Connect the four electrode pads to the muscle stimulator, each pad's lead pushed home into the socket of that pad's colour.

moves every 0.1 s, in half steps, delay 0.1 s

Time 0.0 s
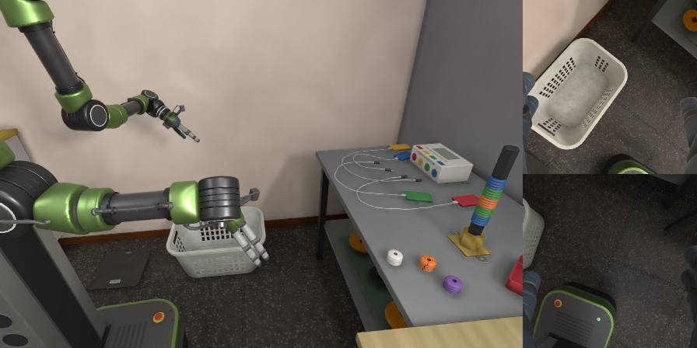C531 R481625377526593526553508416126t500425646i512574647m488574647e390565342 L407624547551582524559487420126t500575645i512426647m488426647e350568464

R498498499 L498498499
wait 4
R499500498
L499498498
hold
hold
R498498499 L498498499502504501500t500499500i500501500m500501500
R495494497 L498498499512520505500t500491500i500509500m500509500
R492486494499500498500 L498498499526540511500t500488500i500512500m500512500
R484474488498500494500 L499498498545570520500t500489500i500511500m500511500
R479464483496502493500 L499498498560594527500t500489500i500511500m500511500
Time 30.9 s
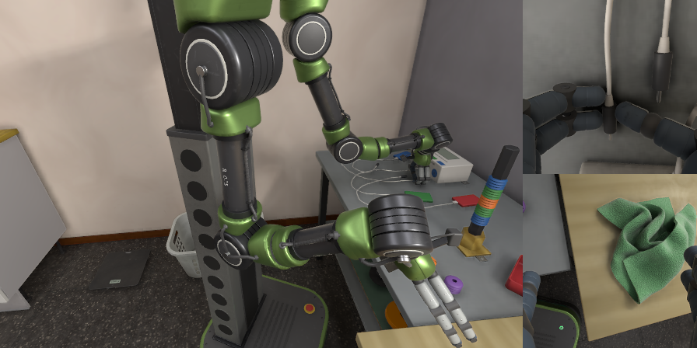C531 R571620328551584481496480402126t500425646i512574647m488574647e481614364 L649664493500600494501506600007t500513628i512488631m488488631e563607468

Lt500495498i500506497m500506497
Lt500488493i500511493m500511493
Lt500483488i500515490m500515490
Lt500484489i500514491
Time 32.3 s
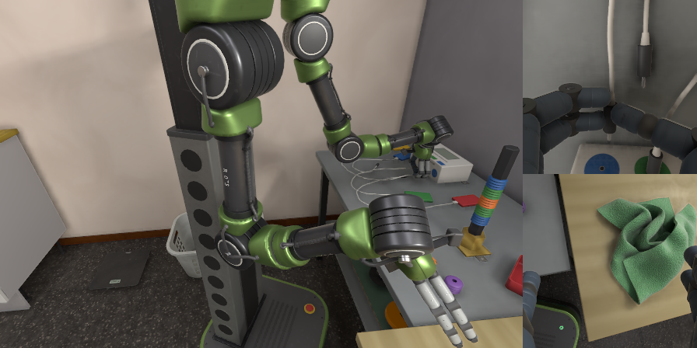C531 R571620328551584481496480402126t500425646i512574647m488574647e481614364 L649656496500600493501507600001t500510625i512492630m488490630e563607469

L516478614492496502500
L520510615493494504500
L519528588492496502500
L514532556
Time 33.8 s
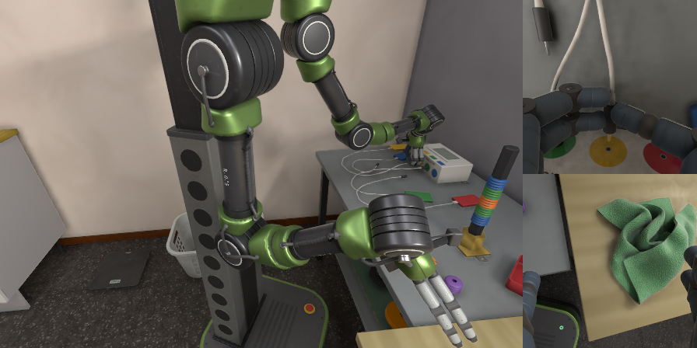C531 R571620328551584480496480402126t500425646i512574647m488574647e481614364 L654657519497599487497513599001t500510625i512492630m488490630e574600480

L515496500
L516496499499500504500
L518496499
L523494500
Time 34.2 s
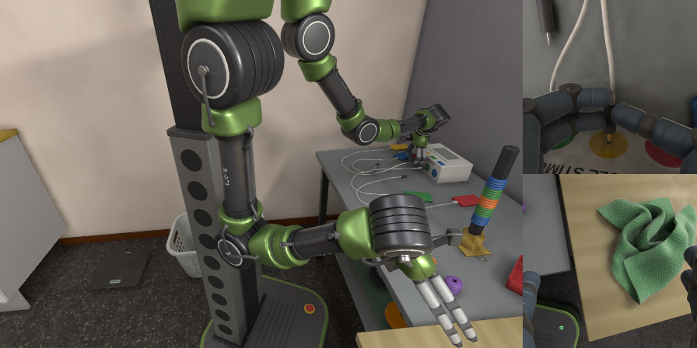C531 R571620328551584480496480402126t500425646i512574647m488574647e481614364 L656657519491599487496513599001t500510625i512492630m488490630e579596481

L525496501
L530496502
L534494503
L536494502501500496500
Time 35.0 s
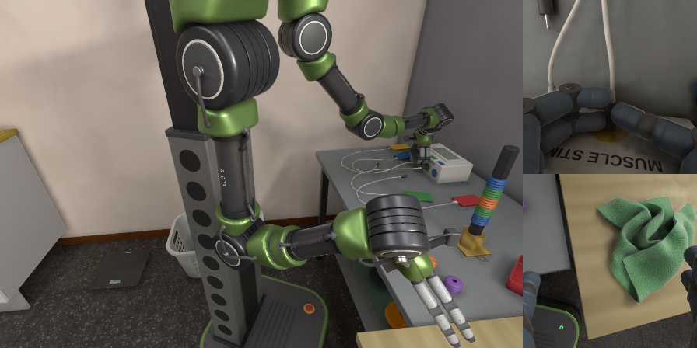C531 R570620328551584481496480402126t500425646i512574647m488574647e481614364 L659656519493599487497513599001t500510625i512492630m488490630e583593482

L502498499
L500498500
L499498498
hold
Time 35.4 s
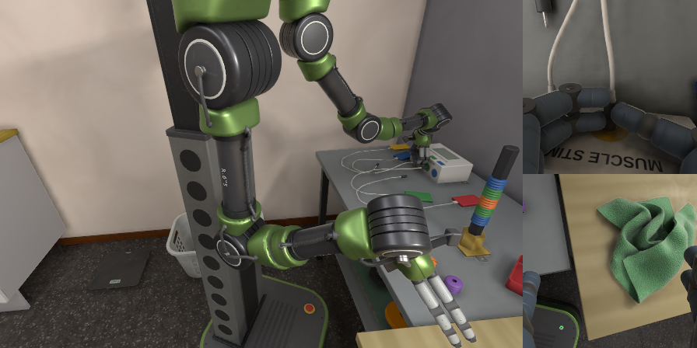C531 R571620328551584480496480402126t500425646i512574647m488574647e481614364 L660656519496599487497512599001t500510626i512492630m488491630e581595481

hold
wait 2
L499500498
L495500497
hold
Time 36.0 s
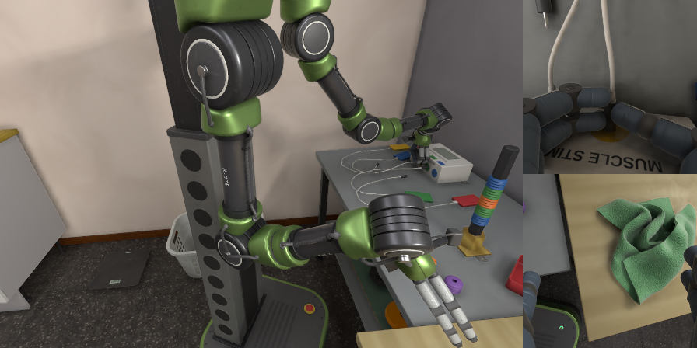C531 R571620328551584480496480402126t500425646i512574647m488574647e481614364 L659656519496599487497513599001t500510626i512492630m488491630e580596481

hold
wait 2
L498500499t500493496i500506496m500507496
L499500498t500500499i500501500m500501500
Lt500502500i500499500m500499500
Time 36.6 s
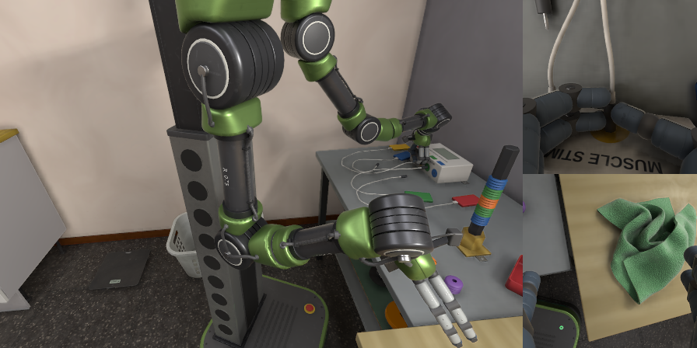C531 R571620328551584480496480402126t500425646i512574647m488574647e481614364 L659656519496599487497513599002t500510626i512492630m488490630e580596481

L499496498t500501500
L498488499t500501500i500498500m500499499
L489474497t500503500i500496500m500497499
L466458483501498498500t500514502i500486501m500487500
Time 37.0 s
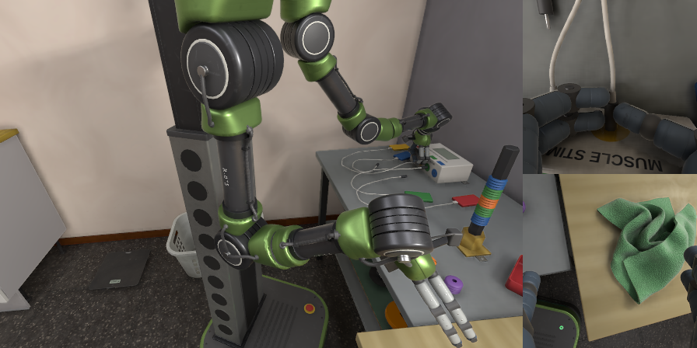C531 R571620328551584480496480402126t500425646i512574647m488574647e481614364 L659656519496599487497513599005t500512626i512491630m488489630e580596481

L441450467503494497500t500514503i500485501m500486501
L422460445505490496500t500510503
L412478431505488496500t500504502
L412506423507484496500t500502501m500498500
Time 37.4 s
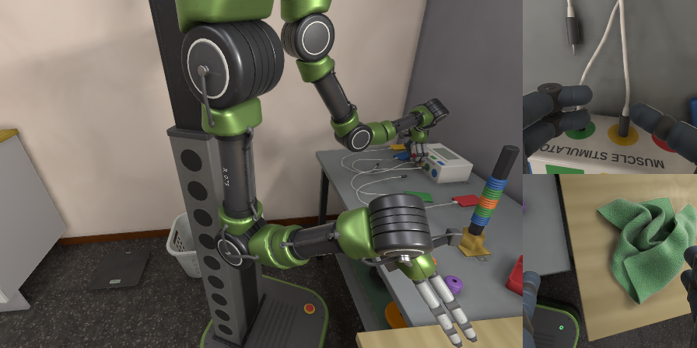C531 R571620328551584480496480402126t500425646i512574647m488574647e481614364 L651649513498599489494511599031t500525628i512477631m488476631e572601478

L419524425508484498500
L438534441508486498500
L460534461
L478524481502494499500
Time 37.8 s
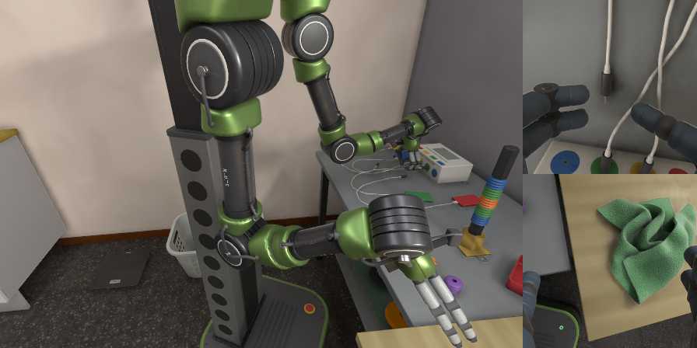C531 R571620328551584480496480402126t500425646i512574647m488574647e481614364 L639653503501600493486507599034t500526629i512475631m488475631e559608471

L490514493
L495506497
hold
hold
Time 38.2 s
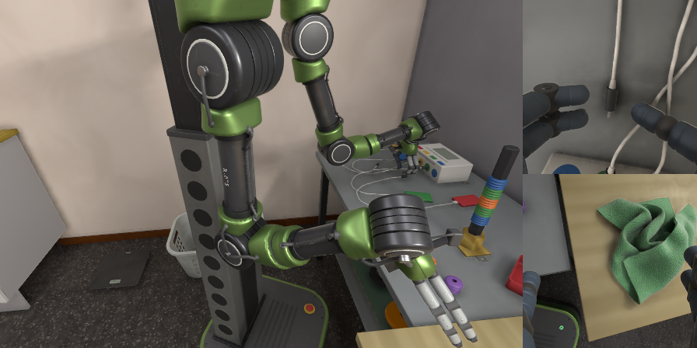C531 R571620328551584480496480402126t500425646i512574647m488574647e481614364 L638655501501600494484506599034t500526629i512475631m488475631e556609470

hold
L498508501t500496501i500504500m500505500
L498520499500502500500i500505500
L498528499t500495500i500505500m500505500
L498530499t500499500i500501500m500501500
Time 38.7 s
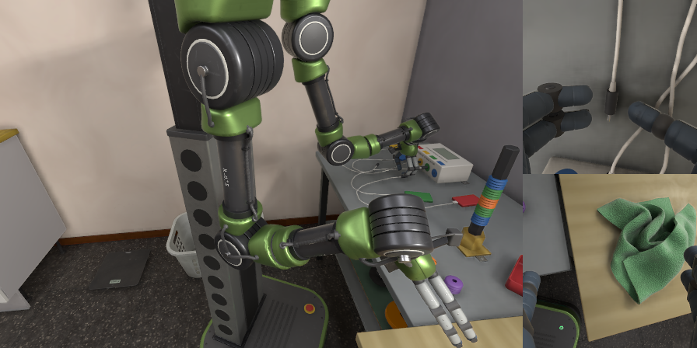C531 R571620328551584480496480402126t500425646i512574647m488574647e481614364 L637657501501600494485506599027t500523630i512479631m488479631e556609470

L498528501t500494497i500504498m500504498
L498526501t500497500i500502500m500502500
L498524501t500494497i500504498m500504498
L498524501t500491495i500507497m500508497
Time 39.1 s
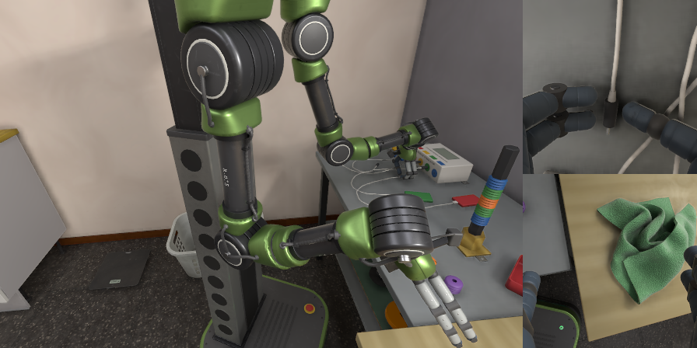C531 R571620328551584480496480402126t500425646i512574647m488574647e481614364 L637662501501600494485506599020t500519628i512482630m488482630e555610469

Lt500501501i500500501m500500501
L500508500
Lt500507505m500496502
Lt500500504i500504501m500504501
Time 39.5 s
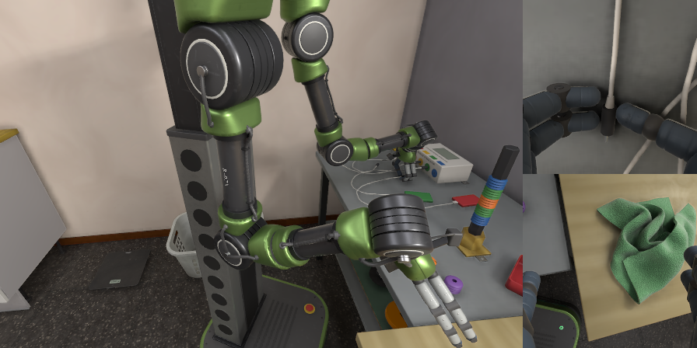C531 R571620328551584481496480402126t500425646i512574647m488574647e481614364 L637664501501600494485506599013t500514626i512484630m488484630e555610469

L498506501
Lt500499503
Lt500498502i500505500m500505500
Lt500503502i500505500m500500499
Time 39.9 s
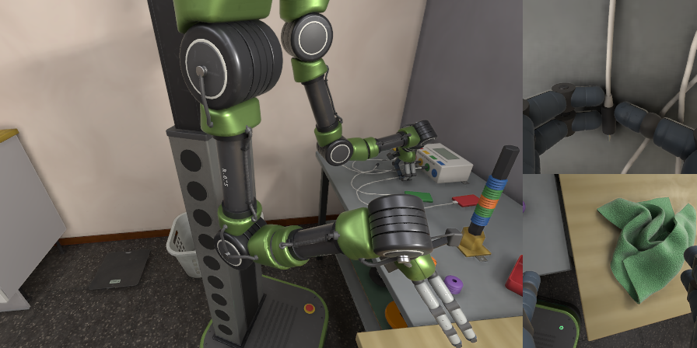C531 R571620328551584481496480402126t500425646i512574647m488574647e481614364 L637664501501600494485506599008t500512627i512487631m488487631e555610470

Li500505500
Lt500496498i500505497m500506497
Lt500488494i500509494m500511494
L498508499t500483489i500512491m500515492
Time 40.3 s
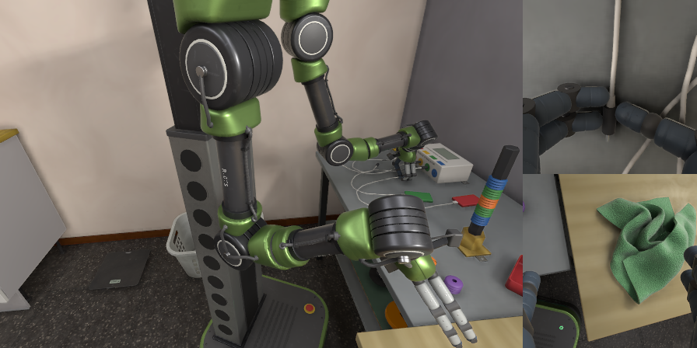C531 R571620328551584481496480402126t500425646i512574647m488574647e481614364 L638664501501600494485506599006t500512627i512491630m488488630e555610469

hold
Lt500486491i500512493
hold
L498504499500500500500
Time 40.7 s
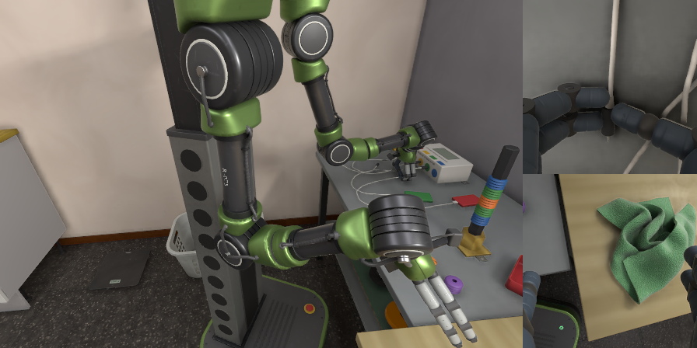C531 R571620328551584481496480402126t500425646i512574647m488574647e481614364 L638664501501600494485506599002t500510625i512491629m488489630e555610469

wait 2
L498492499
L499478502
L505450517500502500500
L513426538
L522424564498506501500
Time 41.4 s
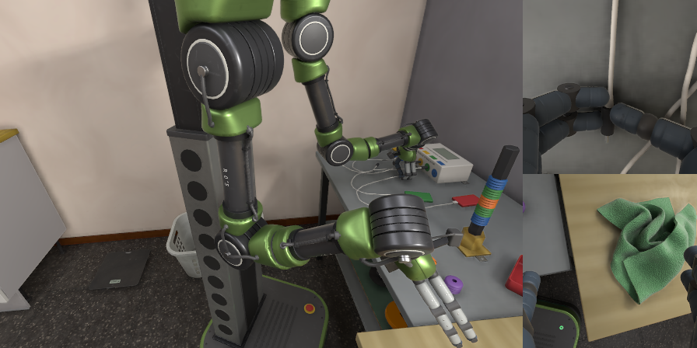C531 R571620328551584480496480402126t500425646i512574647m488574647e481614364 L638662501501600494485506599002t500509625i512491630m488488631e555610470

L530440585494510502500
L539462601494512502500
L543484606494512502500
L548506605494512502500
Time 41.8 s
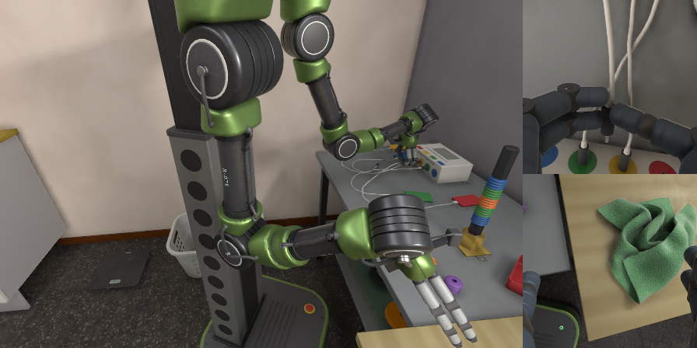C531 R571620328551584481496480402126t500425646i512574647m488574647e481614364 L642652513500600492489508599002t500509625i512491630m488488631e563606475

L550524596494512502500
L543530571496510501500
L533530543
L518520520499504498500
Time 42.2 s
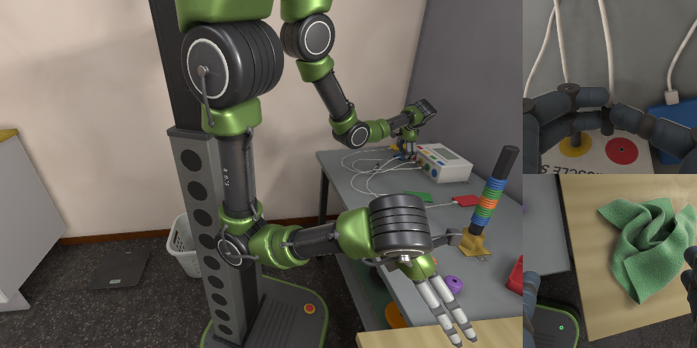C531 R571620328551584480496480402126t500425646i512574647m488574647e481614364 L650654529498599488496512599002t500509625i512491630m488488631e573600483

hold
hold
hold
hold
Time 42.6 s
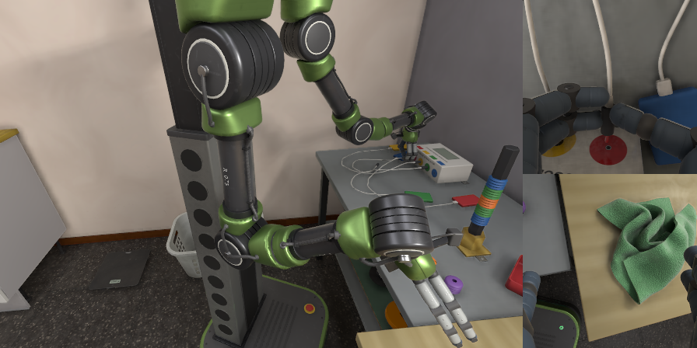C531 R571620328551584480496480402126t500425646i512574647m488574647e481614364 L653657531498599488497512599002t500509625i512491630m488488631e575598485

L501498502499498502500
L504498501500496506500
L509498502
L511498501
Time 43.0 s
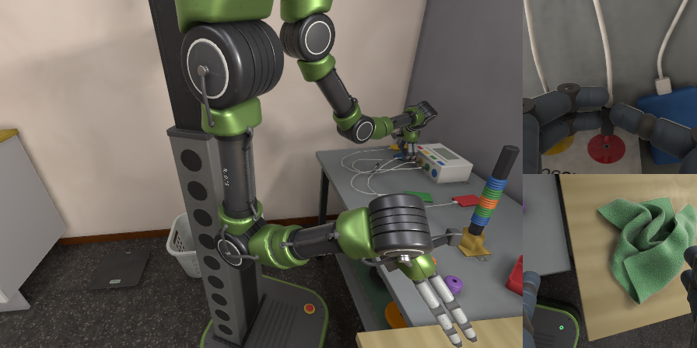C531 R571620328551584480496480402126t500425646i512574647m488574647e481614364 L653657531497599487496513599002t500509625i512491630m488488631e576597486

L515496502
L519496501
L521496500
L525494501
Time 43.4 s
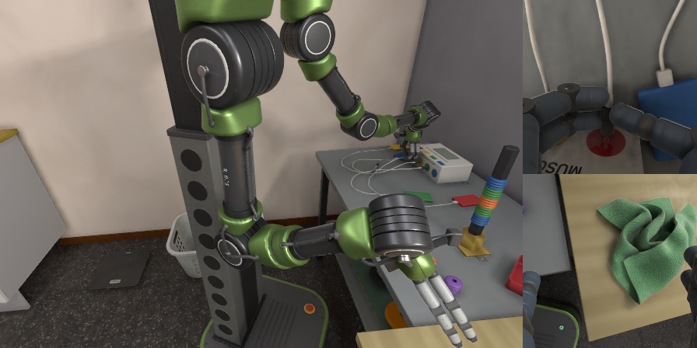C531 R571620328551584480496480402126t500425646i512574647m488574647e481614364 L656657532495599487495512599002t500509625i512491630m488488631e580595487

L529496500m500516491
L534494501
L534494501
L534494503
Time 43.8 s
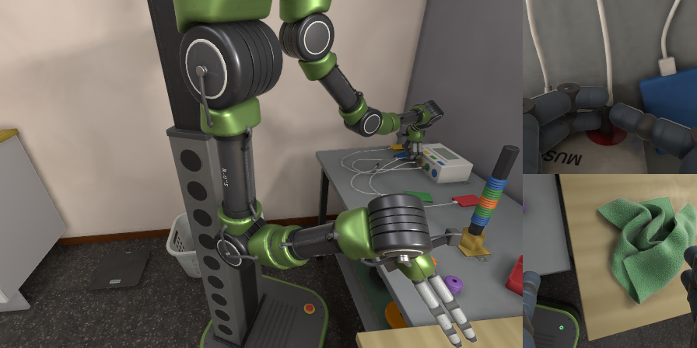C531 R571620328551584481496480402126t500425646i512574647m488574647e481614364 L658657532495599487495512599002t500508625i512491630m488488631e583592488

L534494503
L532494503501500496500
L517496501
L502498501
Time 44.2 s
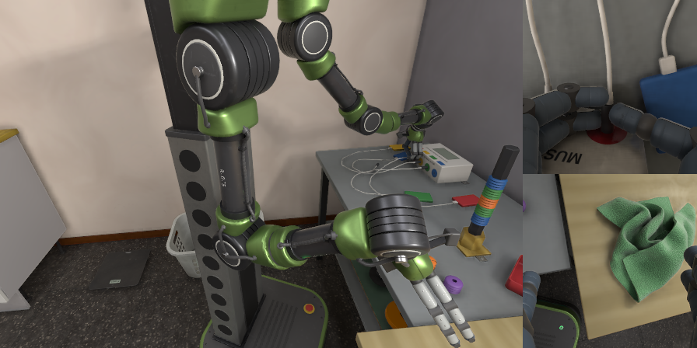C531 R570620328551584481496480402126t500425646i512574647m488574647e481614364 L658657532495599487495512599002t500508625i512491630m488488631e584591488

L500498500
hold
hold
hold
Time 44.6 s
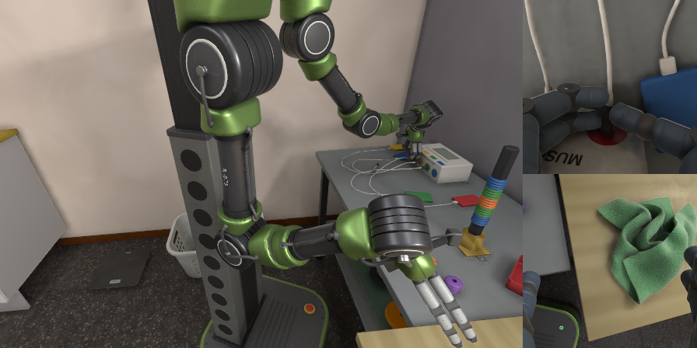C531 R571620328551584480496480402126t500425646i512574647m488574647e482614364 L658657532496599488496512599002t500508625i512491630m488488631e582593487

hold
L501498498
L496498499
hold
hold
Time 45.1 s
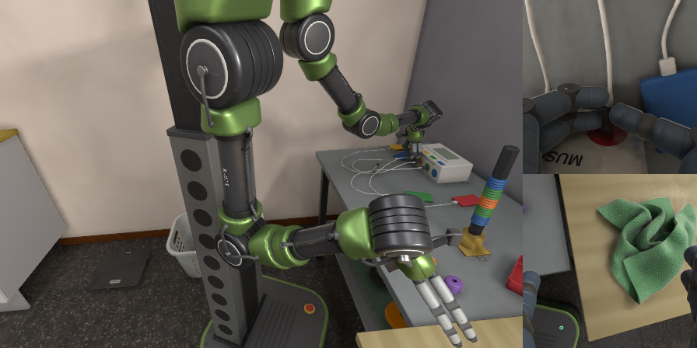C531 R571620328551584480496480402126t500425646i512574647m488574647e481614364 L658657532497599488496512599002t500508625i512491630m488488631e582593487

hold
hold
L493498498
hold
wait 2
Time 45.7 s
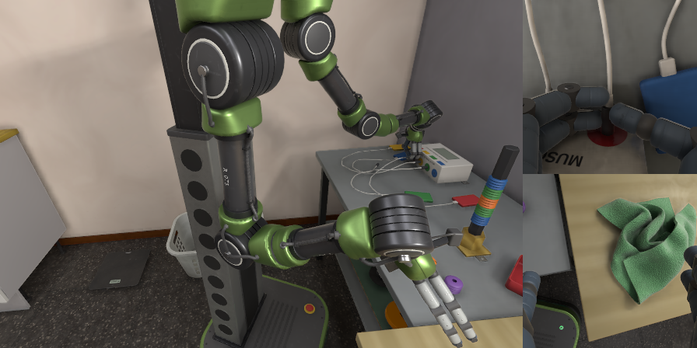C531 R571620328551584480496480402126t500425646i512574647m488574647e481614364 L658657532497599488496512599002t500508625i512491630m488488631e581593487

L496498499t500488493i500513492
L499498498t500493496i500508494m500510493
Lt500503502i500498498m500500497
Lt500507504i500495500m500497499
L496490499t500517504i500485500m500487499
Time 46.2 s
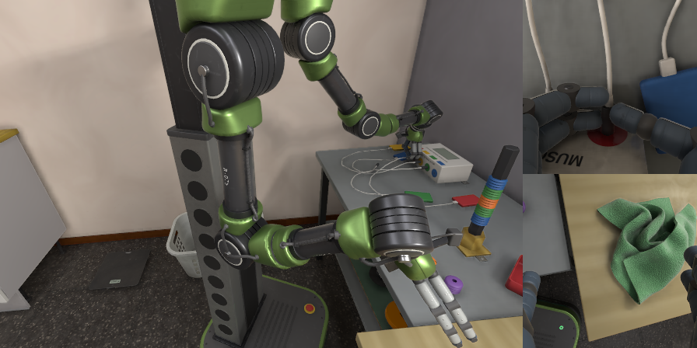C531 R571620328551584480496480402126t500425646i512574647m488574647e481614364 L658657532496599488495512599003t500509625i512490630m488488631e581593487

L489478499500498500500t500520504i500483501m500485500
L470466496500494500500t500514502i500488501m500488500
L448456494502488499500t500505500i500495500m500495500
L426462490502476499500t500499500m500501500
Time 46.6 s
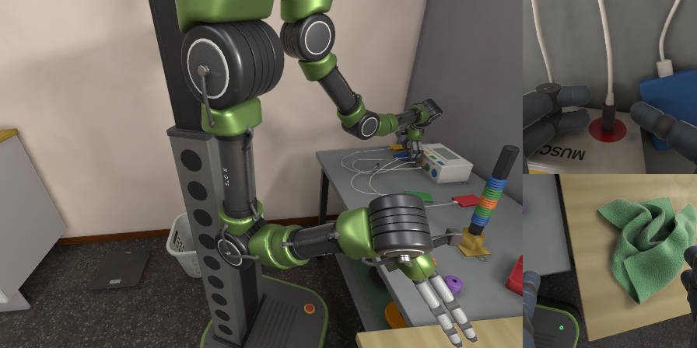C531 R571620328551584480496480402126t500425646i512574647m488574647e481614364 L657655532496599488494512599035t500527630i512475631m488475631e580594487

L413472487504464499500m500501500
L404486485504456499500m500501500
L403496486506452498500
L403504486506450498500
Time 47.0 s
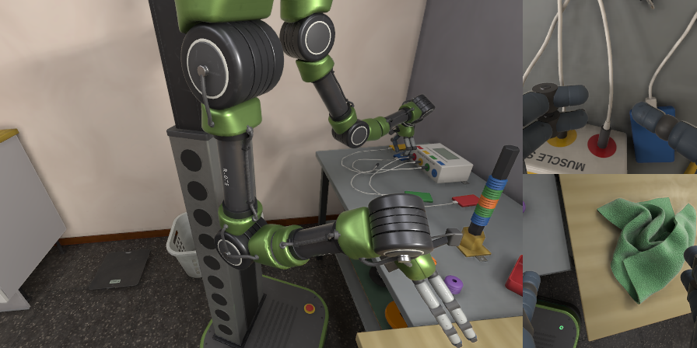C531 R571620328551584480496480402126t500425646i512574647m488574647e481614364 L644650530499599489479511597035t500527629i512475630m488475630e570601483

L404510485506450500500
L404516485504450501500
L409522486504450501500
L428524489504460499500
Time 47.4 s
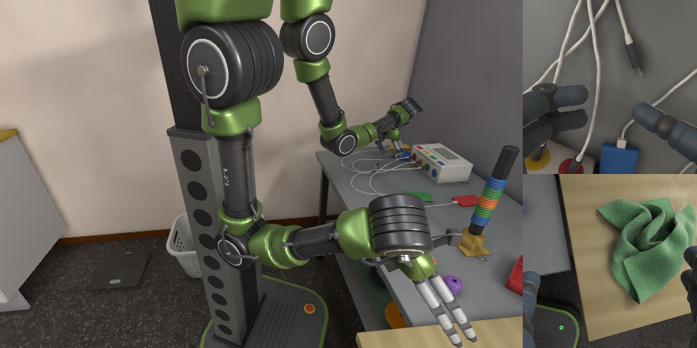C531 R571620328551584480496480402126t500425646i512574647m488574647e481614364 L629651528503600493453508588035t500526630i512475630m488475630e559607479

L452522491504470499500
L474516495
hold
hold
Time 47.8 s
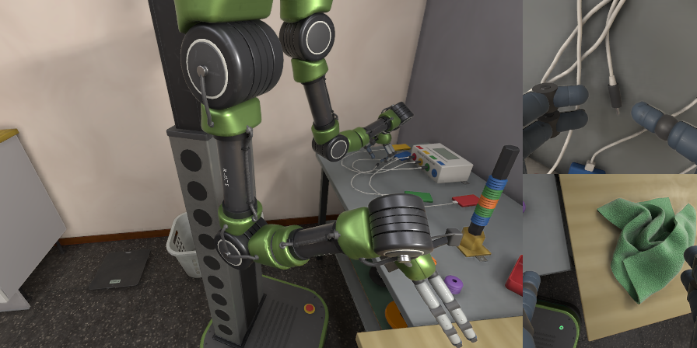C531 R571620328551584480496480402126t500425646i512574647m488574647e481614364 L620655526505600495437506578035t500526630i512475630m488475630e553610477

hold
hold
L499508498500486500500t500496500i500504500m500504500
L499518498500474500500t500495500i500505500m500505500
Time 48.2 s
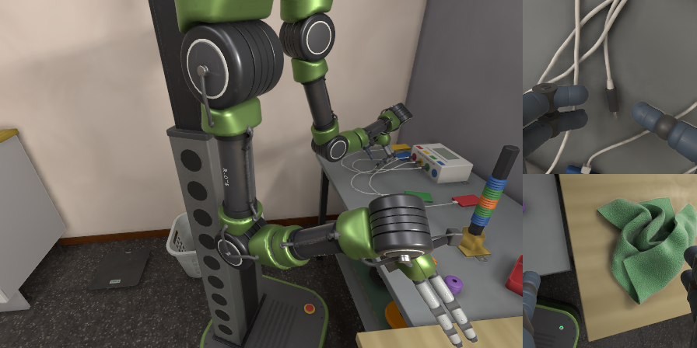C531 R571620328551584480496480402126t500425646i512574647m488574647e481614364 L620656527504600496436506577034t500526630i512475630m488475630e552610477

L499528498499468502500t500495500
L499530498499472502500t500495500i500505500m500505500
L498528501t500495498i500503499m500503499
L498526499t500498500i500502500m500502500
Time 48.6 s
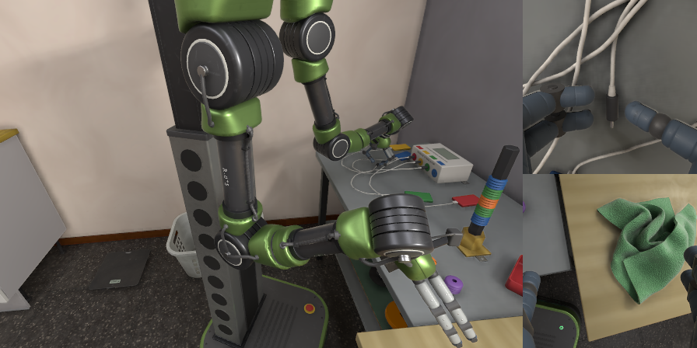C531 R571620328551584480496480402126t500425646i512574647m488574647e481614364 L620660526504600496425506566023t500520629i512480630m488480630e554609478

L498524501t500495498i500504499m500504499
L498524499t500501501i500500501m500500501
Li500500501m500500501
L499510498
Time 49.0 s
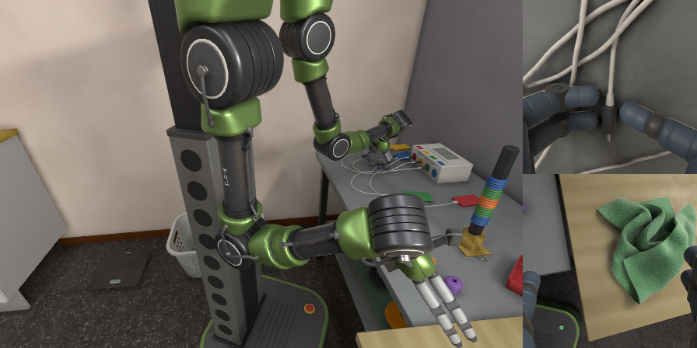C531 R571620328551584480496480402126t500425646i512574647m488574647e481614364 L620664526504600496424506564017t500516628i512483630m488483630e555609478

L499510498499500498500
Lt500498502i500505500m500505500
hold
Li500505500m500505500
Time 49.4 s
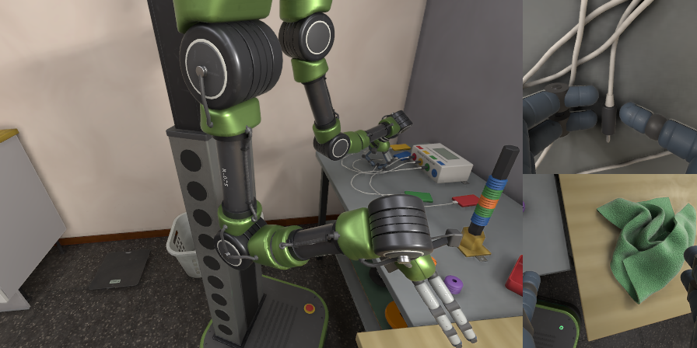C531 R571620328551584481496480402126t500425646i512574647m488574647e481614364 L620664526505600496423506564015t500516627i512484631m488484631e555609478

Lt500498503i500505500m500505500
L499508498t500498503i500505500m500505500
Li500505500m500505500
Lt500502502i500501500m500501500
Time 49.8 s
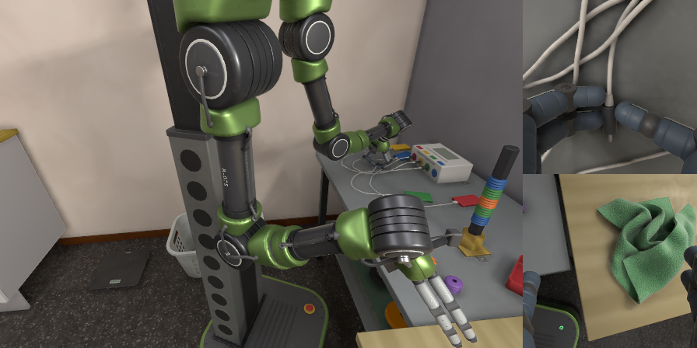C531 R571620328551584481496480402126t500425646i512574647m488574647e481614364 L620664527505600496423506564007t500513628i512489631m488488631e554609478

Lt500495497i500506496m500506496
Lt500488493i500511493m500512493
Lt500483488i500515490m500516490
Lt500484490i500514492
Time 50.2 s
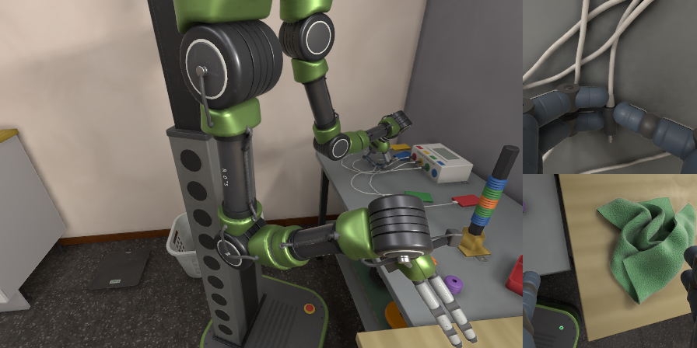C531 R571620328551584481496480402126t500425646i512574647m488574647e481614364 L620664526505600496423506564004t500511626i512491630m488490630e554609478

Lm500514492
hold
hold
L498494499500504500500
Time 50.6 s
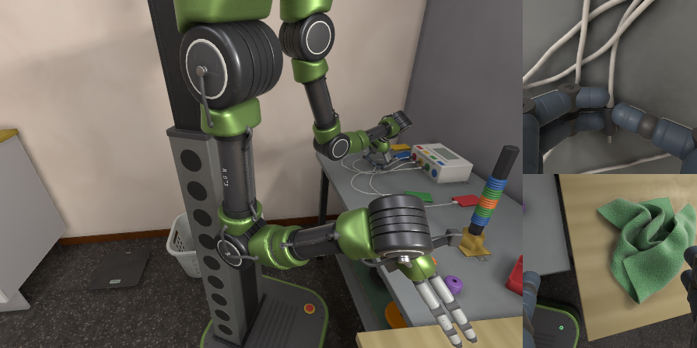C531 R571620328551584481496480402126t500425646i512574647m488574647e481614364 L620664526505600496424507564003t500510625i512491630m488490630e554609478

L499480496498512501500
L510456485498522501500
L523436473498534501500
L541432453498540501500
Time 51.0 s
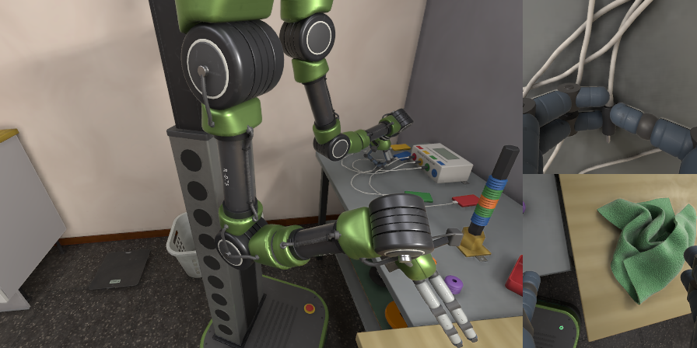C531 R571620328551584480496480402126t500425646i512574647m488574647e481614364 L621661525504600495428507569002t500509625i512491630m488489631e554609477

L554442441498544499500
L565458430496546499500
L571470426496546499500
L574482425496546499500
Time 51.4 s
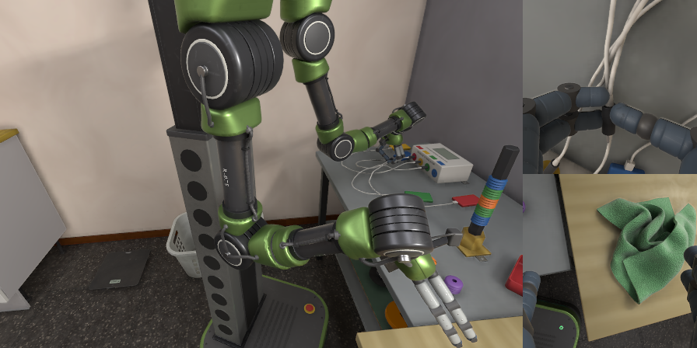C531 R571620328551584480496480402126t500425646i512574647m488574647e481614364 L630652516503600492447508584002t500509625i512491630m488489631e557608476

L574490425496546499500
L576500424496546499500
L576508424496546499500
L577518428496546499500
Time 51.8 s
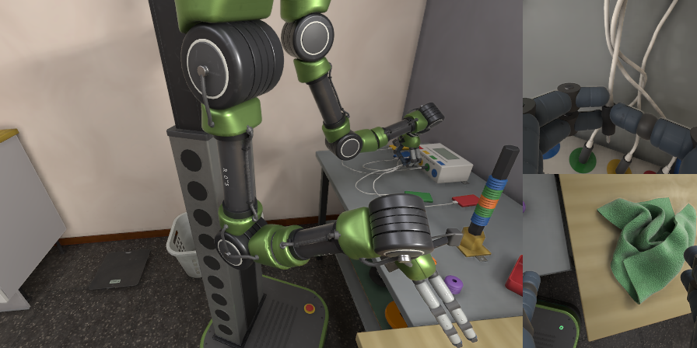C531 R571620328551584480496480402126t500425646i512574647m488574647e481614364 L642651504500599490470510595002t500509625i512491630m488489631e563606473

L576528437496544499500
L560530454498536499500
L542526472497526497500
L523518485
